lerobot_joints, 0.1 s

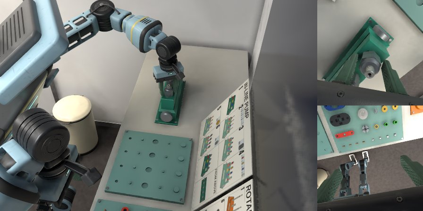R joints 152 52 -87 103 -61 114 -123, 423 -280 378, 0 0 -100, 0 -100 0, 110. L joints 136 56 -114 90 100 -82 -32, 543 386 129, 1 1 -100, -89 -45 -1, 46. Torso joints 401. Base. Camera 675 -589 982, -13 71 -69, 99 17 -1
{"right_j1.pos": 151.7, "right_j2.pos": 52.2, "right_j3.pos": -86.9, "right_j4.pos": 102.5, "right_j5.pos": -61.0, "right_j6.pos": 114.0, "right_j7.pos": -122.7, "right_grip.pos": 100, "left_j1.pos": 136.1, "left_j2.pos": 56.5, "left_j3.pos": -114.0, "left_j4.pos": 90.2, "left_j5.pos": 99.6, "left_j6.pos": -81.9, "left_j7.pos": -32.4, "left_grip.pos": 42, "t1.pos": 401.1, "forward.pos": 0.0, "left.pos": 0.0, "turn_left.pos": 0.0}

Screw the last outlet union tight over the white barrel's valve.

{"right_j1.pos": 151.3, "right_j2.pos": 52.3, "right_j3.pos": -87.1, "right_j4.pos": 102.8, "right_j5.pos": -61.2, "right_j6.pos": 113.7, "right_j7.pos": -122.8, "right_grip.pos": 100, "left_j1.pos": 136.4, "left_j2.pos": 55.9, "left_j3.pos": -115.4, "left_j4.pos": 89.8, "left_j5.pos": 100.1, "left_j6.pos": -81.4, "left_j7.pos": -4.6, "left_grip.pos": 42, "t1.pos": 403.1, "forward.pos": 0.0, "left.pos": 0.1, "turn_left.pos": 0.0}
